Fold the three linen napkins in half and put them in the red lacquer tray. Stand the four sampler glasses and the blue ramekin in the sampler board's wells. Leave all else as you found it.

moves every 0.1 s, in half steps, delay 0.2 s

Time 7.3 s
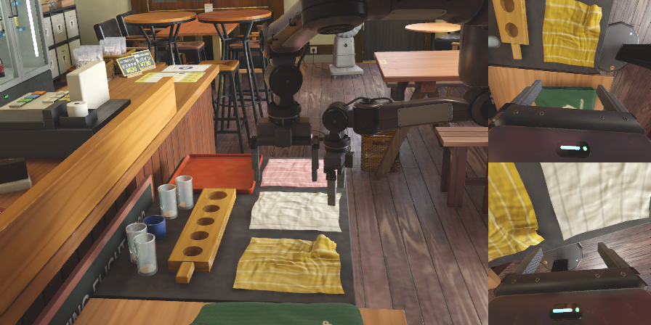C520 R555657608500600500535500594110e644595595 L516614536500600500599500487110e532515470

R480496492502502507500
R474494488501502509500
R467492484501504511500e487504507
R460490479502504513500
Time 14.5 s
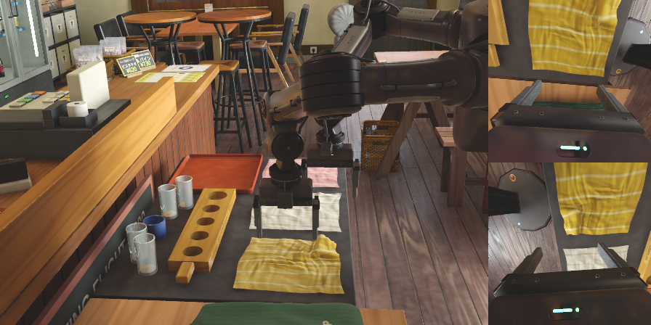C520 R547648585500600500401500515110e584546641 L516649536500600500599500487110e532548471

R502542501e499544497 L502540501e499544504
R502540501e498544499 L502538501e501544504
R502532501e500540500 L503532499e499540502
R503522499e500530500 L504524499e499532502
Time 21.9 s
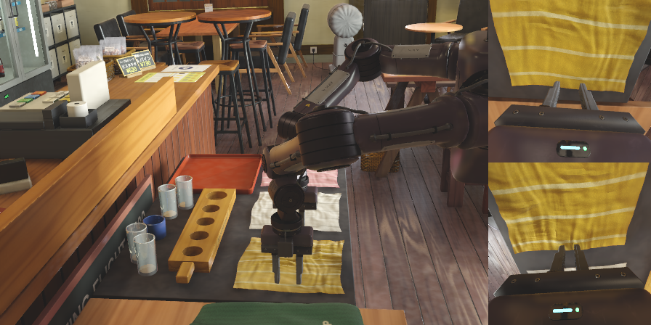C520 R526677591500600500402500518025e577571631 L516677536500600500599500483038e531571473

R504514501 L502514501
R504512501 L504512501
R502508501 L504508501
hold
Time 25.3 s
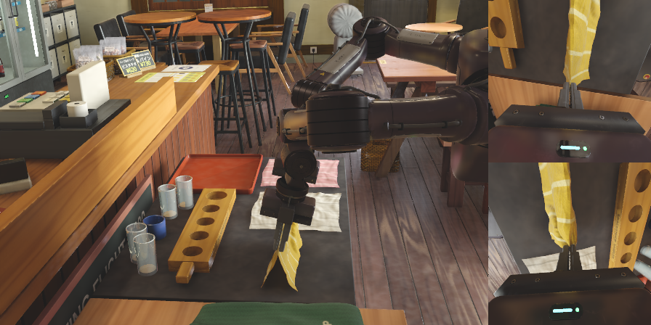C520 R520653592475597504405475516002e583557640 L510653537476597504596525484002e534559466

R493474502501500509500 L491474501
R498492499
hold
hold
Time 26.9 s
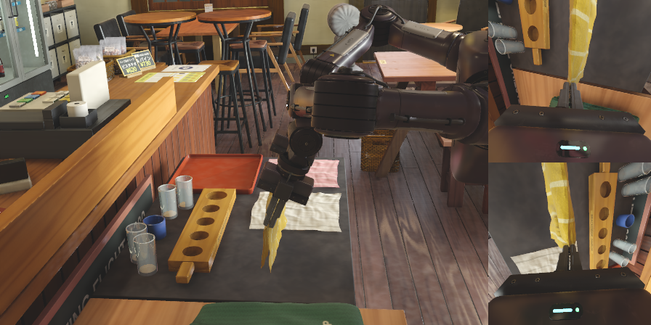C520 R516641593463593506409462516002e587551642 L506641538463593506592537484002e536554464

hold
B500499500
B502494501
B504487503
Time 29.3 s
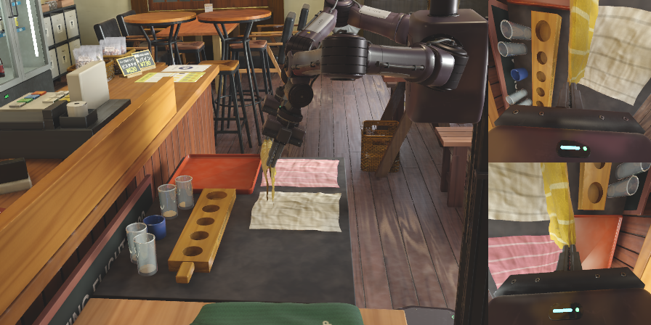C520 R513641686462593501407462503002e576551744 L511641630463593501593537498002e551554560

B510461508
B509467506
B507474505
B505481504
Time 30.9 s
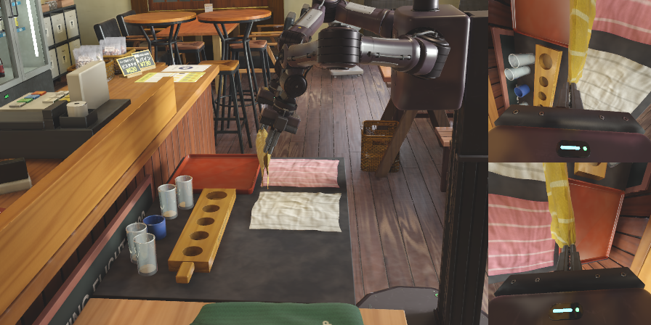C520 R510641711462593499407462499002e571551771 L511641654463593499593537501002e553554587

hold
hold
hold
hold
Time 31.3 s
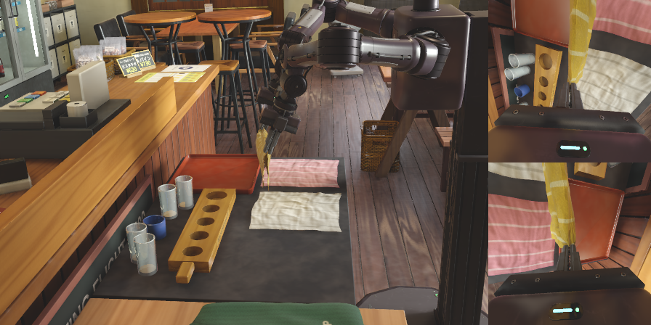C520 R510641711462593499407462499002e571551771 L510641654463593499593537501002e553554587

hold
hold
R486500512499502502500 L484500512499502502500
R465502525 L461502525
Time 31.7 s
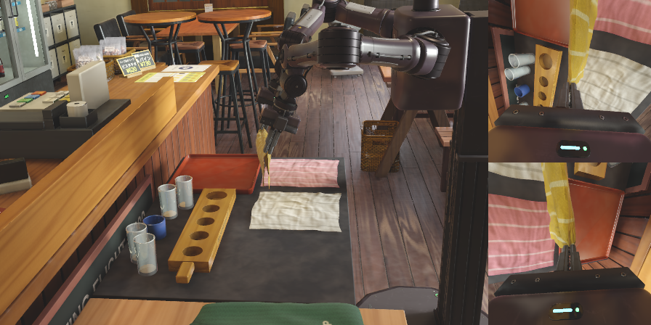C520 R510641711462593499407462499002e571551771 L511641654463593499593537501002e553554587

R444506539501504504500 L435506540501504504500
R430508551500506506500 L417506552500506506500
R423506553500506506500 L411506556500506506500e468508568
R422506555500506506500 L411504556502508507500e472506571
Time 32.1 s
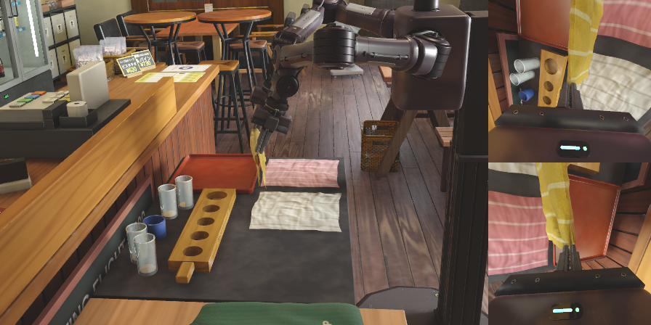C520 R502641715461592500408461501002e571552772 L502642659461592500592539500002e550555592

R424506554500506506500 L410504554501508509500e475512572
R425504552500506506500 L410506554501506509500e477518579
R423504551502508507500 L410506554500506506500
R423506553502508507500 L409504556500508506500
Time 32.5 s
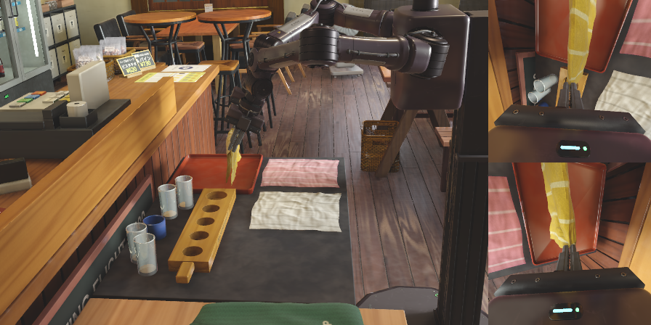C520 R485643728457590502410457505002e569555770 L482643672458591502590542495002e544557607

R423506551500506506500e478528456 L412504554502506507500
R428504549500506506500e478532449 L415506551502506507500
R444502539500504506500e480530450 L431504541500506506500
R458502529501504504500 L451502531500504506500
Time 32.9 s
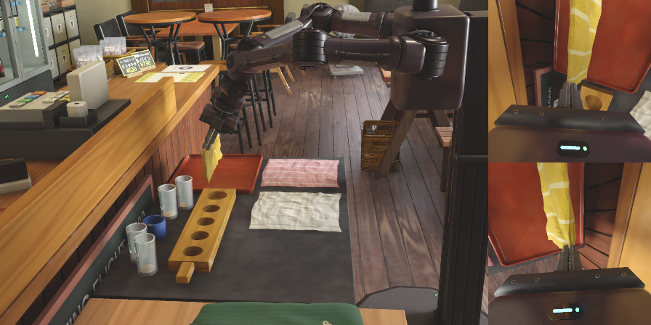C520 R467645739454589505412454509002e565560764 L461645684454589505588546491002e541562626

R465502525501504504500 L459502523e526544605
R478510518 L472510516501502504500
R491522514501502503500 L487518515
R511530505 L511534499499502502500
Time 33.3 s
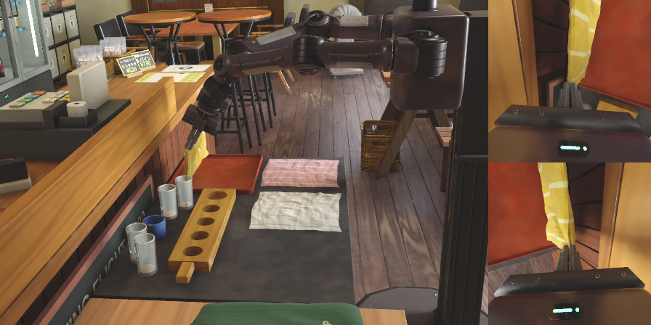C520 R455647747452587507414451512002e562566754 L448647691452588506587548489002e544569647

R528530498 L530528497
R542526494 L542518486
R557516491 L559512487
R568510490 L569508488
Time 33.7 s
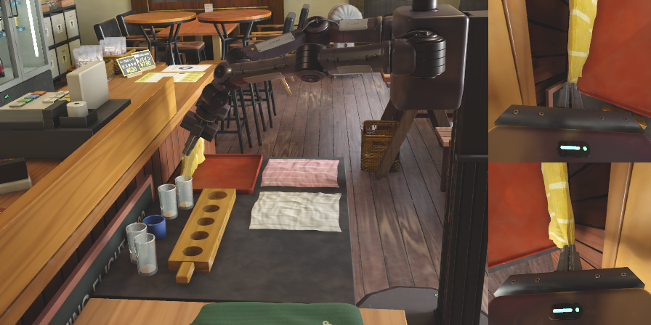C520 R456653749451587507414450513002e562570755 L447653694451587507586550487002e545574651

R570510490 L574510492
R570518490 L572518491
R561532492 L564532491
R555544492e509514519 L555544492
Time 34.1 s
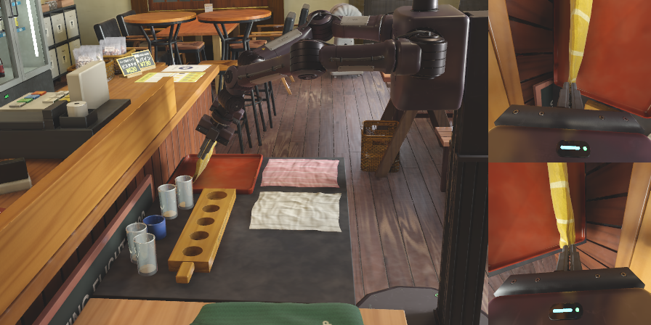C520 R469656747450587508414450513002e567566769 L460656691450586507586550487002e541569633

R551550491e507516513 L550552493e500528481
R549550492e507522511 L549550492
R544548493e505524512 L546548493
R539542495e504522508 L538542493
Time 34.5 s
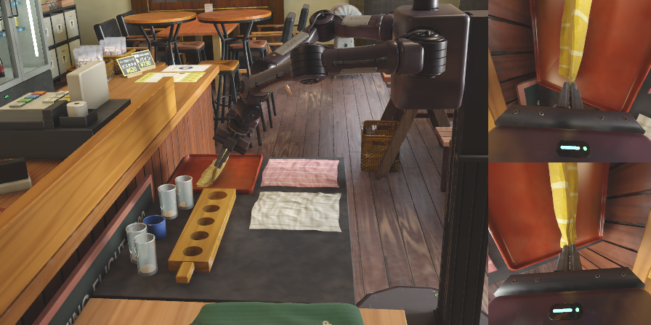C520 R481665745451587508414450513002e571568776 L473665690451587507586550487002e540572626

R531538495e501520503 L531540493
R522528496e500516500 L524530497
R513516498e497510495 L513514498
L505502497
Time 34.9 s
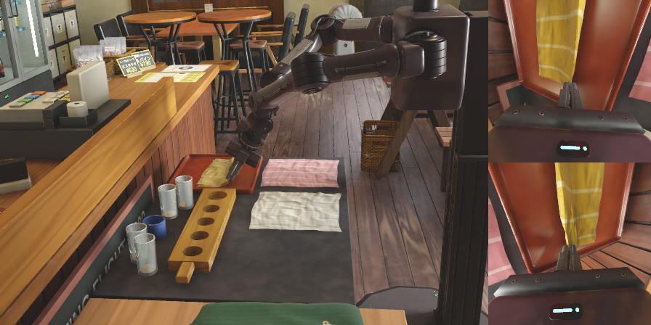C520 R489675744451587507414450513002e572572778 L481675688451587507586550487002e541577623

R501496498
hold
hold
hold
L501498498
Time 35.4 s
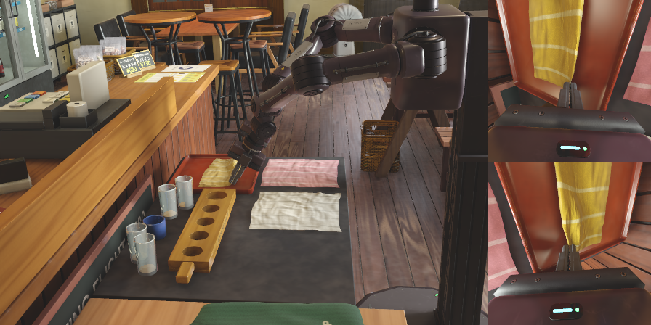C520 R490677744451587507414450513002e572573778 L482677688451587507586550487002e541577623

R501498498 L501498496
hold
hold
R503498499500500500514 L503498499500500500514
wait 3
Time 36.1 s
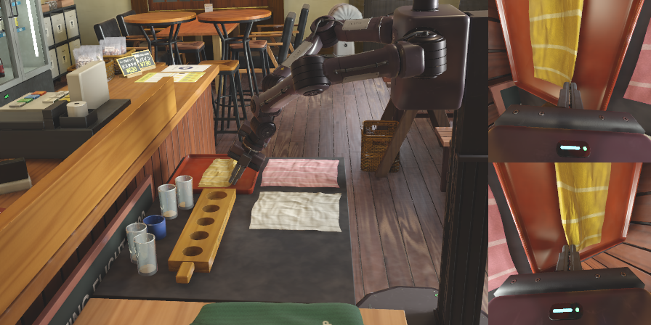C520 R490677743451587507414450513002e572573778 L482677688451587507586550487002e541577623

hold
hold
hold
R507486498 L507488498
R516470497 L516472497
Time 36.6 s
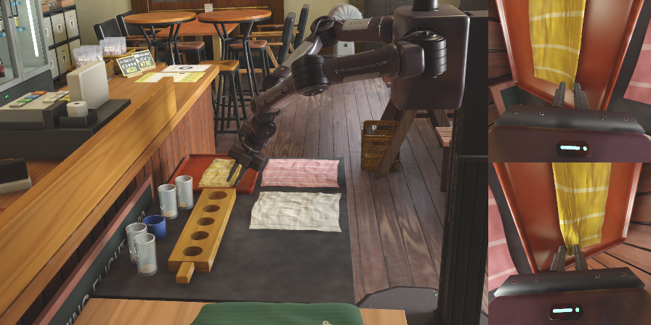C520 R490677743451587507414450513016e572573778 L482677688451587507586550487016e541577623

R526458491 L524458489
R535454482499500496500 L533452481501500496500
R539462462497500489500 L537462461499500489500
R542476440497502482500 L541478437497500482500
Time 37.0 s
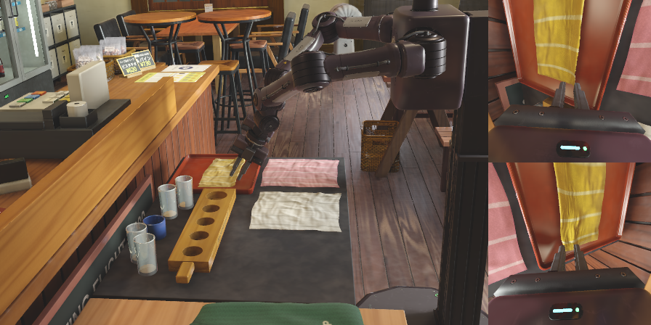C520 R494671742451587507414451513016e574570781 L486671686451587507586549487016e541574619

R546488420497502476500e467492450 L546488420497502476500
R551490409498500474500 L551492409496502474500e516480436
R554490406496500472500 L553490405494500471500
R556490407496502472500 L554490406494500471500
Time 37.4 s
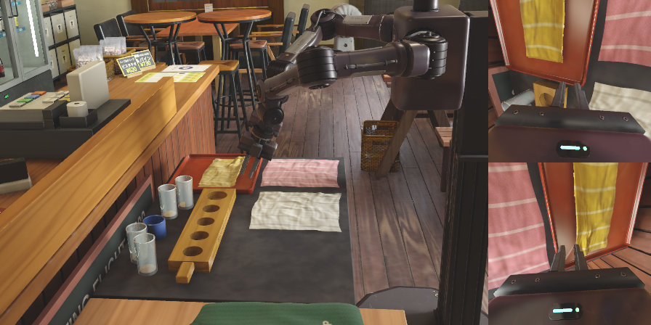C520 R503666728464593505408464514016e571566776 L495666672464593506592536486016e543570607

R558492407496502472500 L554492406496502474500
R556494408496500474500 L554494406496502474500
R554498408496500478500 L552498407497500476500
R552502407497502482500 L550502407496500480500e536494446
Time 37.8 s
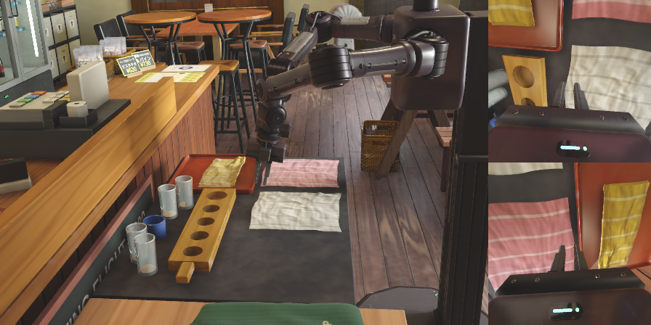C520 R515664707485599502402484516016e565566763 L506664651484599503597516484016e549566591

R551508409498502485500e485510426 L551508409497502484500e536496451
R553514412497500489500e487498421 L549512411497500489500e546502445
R548518412e492502424 L549518411e553508443
R546522414499500497500 L546524414499500497500e553510450
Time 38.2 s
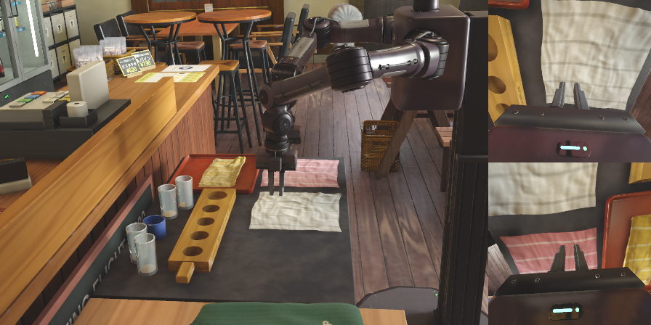C520 R526666686498600501401498517016e561569748 L517666631498600501599502483016e557565578

R541522429 L537522428
R531516449 L526514450
R517508474 L517508474
R506502494 L507502492
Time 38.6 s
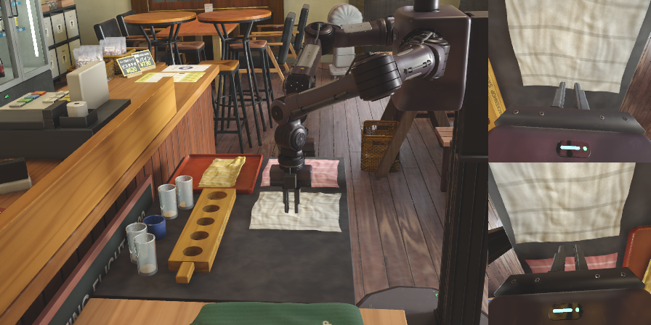C520 R535671668500600500401500517016e560572733 L526671613500600500599500483016e570567566

R502500501
hold
hold
hold
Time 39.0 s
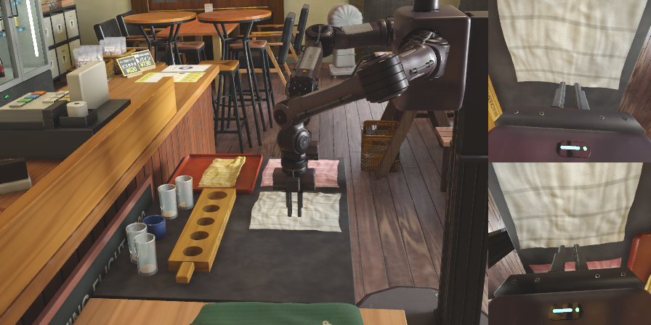C520 R536671666500600500401500517016e560573730 L527671610500600500599500483016e573568564

hold
R503498503
R503498505 L503498503
hold
hold
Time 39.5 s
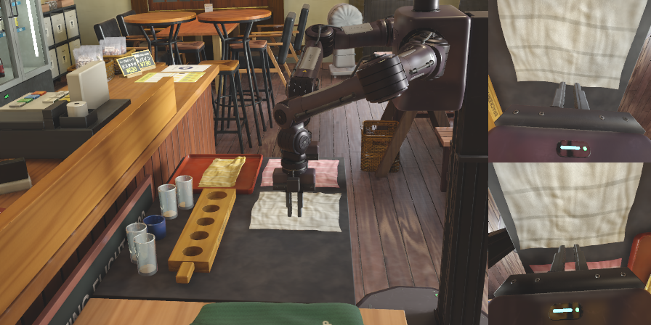C520 R536671666500600500401500517016e560573730 L527671610500600500599500483016e573568564

R503502503500500500522 L501500503500500500522
R501514503 L501512503
R499526502500498500500 L501524503
R497532501 L502532501
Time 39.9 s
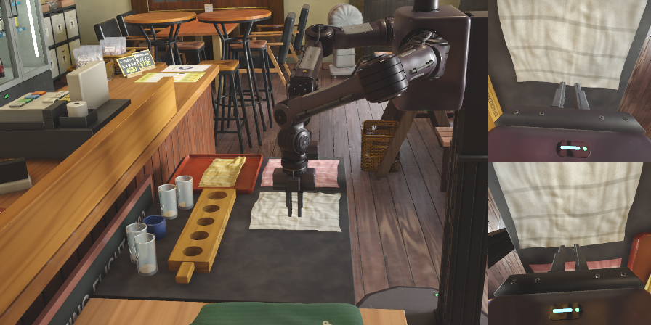C520 R536672666500600500401500517016e560573730 L527672611500600500599500483016e573568564

R497530503 L502532501500498500500
R501524503 L501524503
R502516501 L501516503
R504514501 L503512503
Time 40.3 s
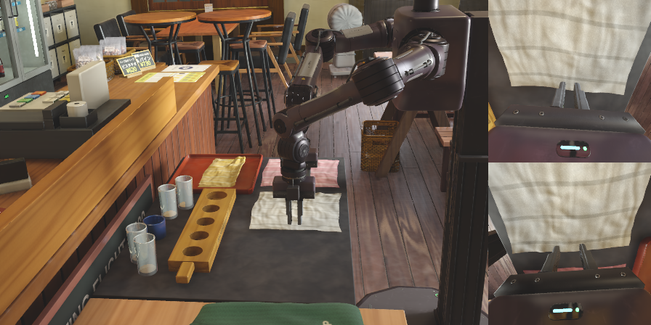C520 R536678666500600500401500516038e561577729 L527678611500600500599500484016e571570565

R504512501 L504510501
R501506503 L502506501
hold
hold
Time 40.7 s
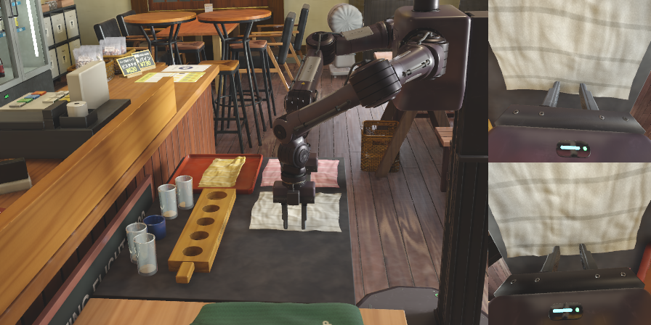C520 R536681666500600500401500516038e561579728 L527681611500600500599500484038e570571566

R501504503500500500490 L502504501500500500490
R501504503500500500490 L502504501500500500490
R501504503500500500490 L502504501500500500490
R501506503
L504504501500500500490
